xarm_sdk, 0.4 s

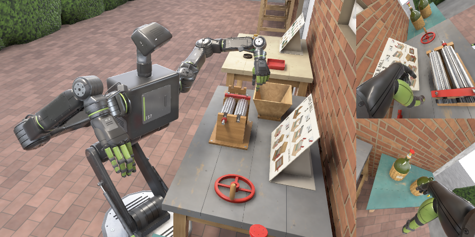R 404 -403 366, -1 0 -100, 100 0 -1, 96, tips 15 -12 123, 21 106 124, 4 106 125, -13 107 122, -28 104 102. L 223 574 256, -6 0 -100, -77 63 4, 34, tips 15 -13 125, 16 -81 125, 6 -44 74, -10 -40 66, -21 -40 59. Base. Camera 1049 -805 925, -62 61 -49, 69 72 2
right.set_servo_cartesian([403.7, -403.1, 365.9, -179.7, 0.0, 90.0])
right.set_gripper_position(850)
right.move_thumb(15.0, -12.0, 123.1)
right.move_index(21.1, 105.6, 124.2)
right.move_middle(4.0, 106.3, 125.3)
right.move_ring(-12.5, 106.7, 121.6)
right.move_little(-28.1, 104.4, 102.2)
left.set_servo_cartesian([223.2, 574.1, 256.0, 177.7, -2.2, -129.3])
left.set_gripper_position(305)
left.move_thumb(15.3, -12.7, 124.5)
left.move_index(15.6, -80.9, 125.2)
left.move_middle(6.5, -43.5, 74.2)
left.move_ring(-10.0, -40.0, 66.0)
left.move_little(-21.1, -39.6, 59.1)
base.move(0.0, 0.0, 0.0)

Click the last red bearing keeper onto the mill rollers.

right.set_servo_cartesian([402.5, -400.6, 367.2, -179.8, 0.2, 90.0])
right.move_thumb(14.9, -12.0, 123.1)
left.set_servo_cartesian([222.1, 576.2, 255.0, 177.7, -2.2, -129.3])
left.set_gripper_position(304)
left.move_thumb(15.3, -12.6, 124.5)
left.move_index(15.6, -81.0, 125.2)
left.move_middle(5.7, -43.2, 74.0)
left.move_ring(-10.1, -40.2, 65.5)
left.move_little(-21.5, -39.5, 58.4)
base.move(-35.3, 62.3, 0.0)
